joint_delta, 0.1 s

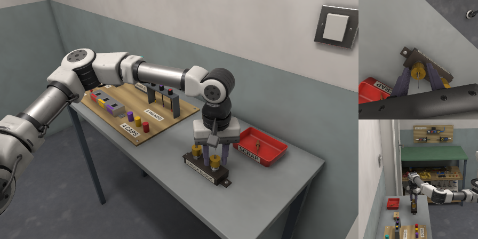R joints -31 104 89 99 76 88 -117, 722 -173 61, -1 0 -100, -76 65 0, 37. Torso joints 537. Base. Camera 314 -517 566, 53 63 -57, 74 -67 -5

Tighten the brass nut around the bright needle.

R502521519499483483270500 B500500500
